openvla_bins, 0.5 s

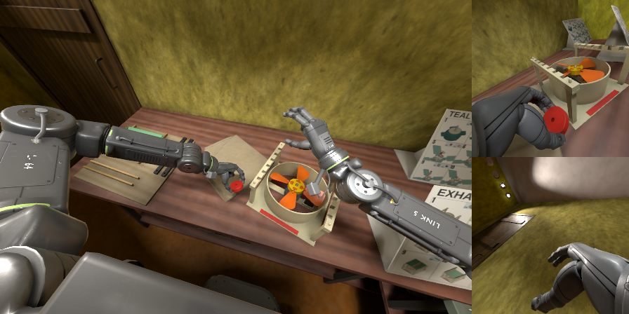R 140 -76 437, -51 -34 79, -16 -87 -48, 64, tips 13 1 105, 20 78 105, 5 78 105, -8 34 56, -18 33 50. L 1 101 595, 33 83 44, -71 53 -47, 41, tips 12 -12 105, 20 -66 106, 5 -65 105, -8 -36 48, -18 -35 43. Base. Head 14 49. Camera 1413, 0 -66 -75

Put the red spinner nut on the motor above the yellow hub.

105 130 142 120 111 114 203 128 128 128 128 128 128 128 128 128 128 128 128 128 128 128 120 92 119 82 159 85 83 128 128 128 128 128 128 128 128 128 128 128 128 128 128 128 128 128 128 128 128
